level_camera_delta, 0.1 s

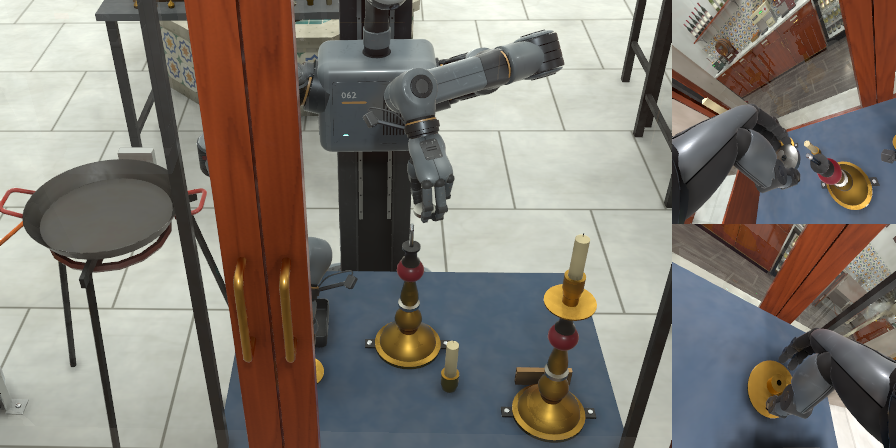R -101 1270 1176, 0 100 0, -36 0 -93, 54, tips 17 11 124, 27 82 125, 6 82 125, -13 40 67. L 141 949 1261, -1 100 -1, -33 0 94, 36, tips 16 -17 124, 25 -69 125, 6 -70 125, -14 -43 57. Base. Camera 1314, -2 61 79, 100 3 0

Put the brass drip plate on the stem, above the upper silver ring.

R498517499500500500479t500511500i499489500m500488500r500500500 L481504494500500500485t501486498i500504499m500508497r500500500 B500500500
